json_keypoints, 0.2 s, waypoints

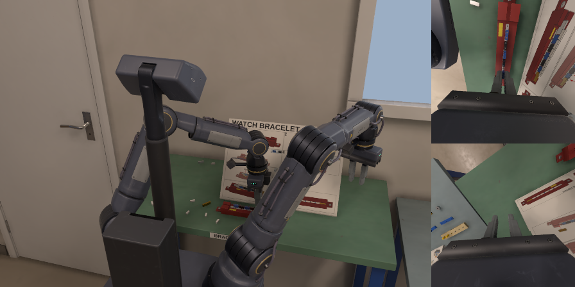R 383 -473 180, 0 0 -100, 41 91 0, 23. L 348 -168 64, 0 -5 -100, 100 0 0, 5. Base. Camera -766 -379 887, 84 27 -47, 29 -96 -3
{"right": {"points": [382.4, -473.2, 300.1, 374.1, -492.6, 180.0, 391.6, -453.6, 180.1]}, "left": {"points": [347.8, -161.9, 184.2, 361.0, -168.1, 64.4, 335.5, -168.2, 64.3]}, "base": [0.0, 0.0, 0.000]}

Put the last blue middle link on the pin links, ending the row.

{"right": {"points": [382.1, -473.0, 300.2, 374.2, -492.6, 180.2, 391.2, -453.4, 180.2]}, "left": {"points": [348.3, -162.6, 181.0, 358.4, -169.0, 61.1, 338.0, -169.4, 61.2]}, "base": [0.1, -0.4, 0.000]}
